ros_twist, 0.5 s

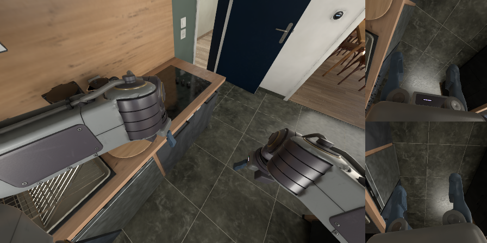R 402 -137 279, 0 0 -100, 0 -100 0, 72. L 374 159 349, 0 0 -100, 0 -100 0, 72. Base. Camera 229 27 683, 55 22 -80, 36 -93 0

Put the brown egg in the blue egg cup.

right_twist: {linear: {x: 0.000, y: 0.000, z: 0.000}, angular: {x: 0.00, y: 0.00, z: 0.00}}
right_gripper: {position: 0.072}
left_twist: {linear: {x: 0.001, y: 0.059, z: -0.041}, angular: {x: 0.00, y: -0.04, z: 0.29}}
left_gripper: {position: 0.072}
cmd_vel: {linear: {x: 0.001, y: 0.000}, angular: {z: -0.002}}
